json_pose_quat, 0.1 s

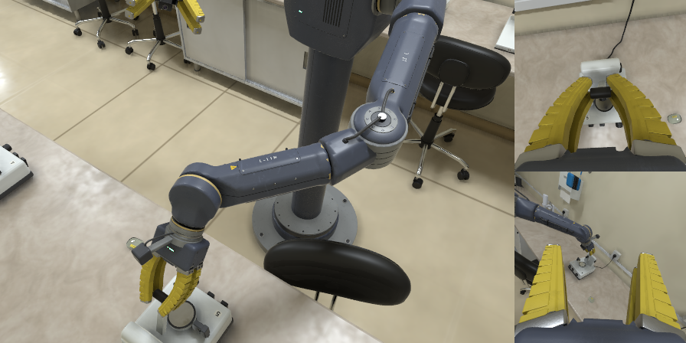R 541 -111 1303, 70 71 -7, 69 -65 32, 110. L 905 207 987, 63 7 -77, 11 -99 0, 23. Camera 1006 538 1711, -50 -42 -76, -65 76 0
{"right": {"position": [0.541, -0.111, 1.303], "rotation": [0.159, -0.620, -0.388, -0.663], "gripper": 0.110}, "left": {"position": [0.905, 0.207, 0.987], "rotation": [0.020, -0.939, -0.053, -0.339], "gripper": 0.023}}

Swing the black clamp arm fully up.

{"left": {"position": [0.905, 0.207, 0.986], "gripper": 0.044}}
